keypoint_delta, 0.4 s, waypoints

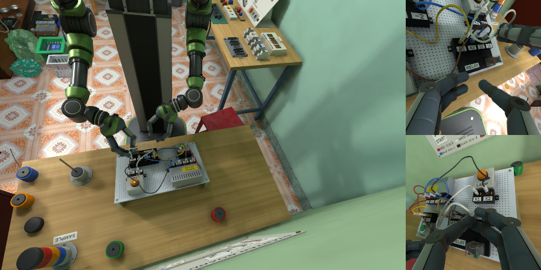R -187 684 309, 59 48 -65, -80 28 -53, 0, tips 0 -5 144, 12 10 147, -12 0 144. L -109 725 405, -40 63 -67, -92 -30 26, 16, tips 0 18 145, 12 -16 146, -12 -16 146. Base. Camera 801, 12 86 51, 99 -13 0

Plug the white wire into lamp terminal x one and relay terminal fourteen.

R500509498501500500502499500t500515492i500483493m500493496 L500500500496499501504501499t500499500i500500500m500499500 B500500500
